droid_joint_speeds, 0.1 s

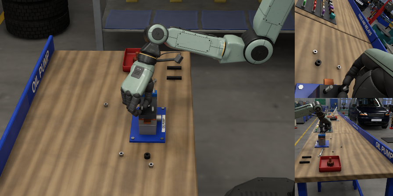R joints -7 11 96 28 -83 -49, 578 168 914, 0 0 -100, 52 85 0, 6, tips 23 37 129, 24 71 131, 8 53 81, -14 49 72. Torso joints 759. Base. Camera 471 1494 1859, 5 -83 -56, -100 -5 -2

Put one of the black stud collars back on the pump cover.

[0.01, -0.01, 0.00, 0.00, 0.01, -0.01, 0.98, 0.000, 0.000, 0.000, 0.000, 0.000, 0.000, 0.000, 0.000, 0.000, 0.000, 0.000, 0.000, 0.000, 0.000, 0.000, 0.00]
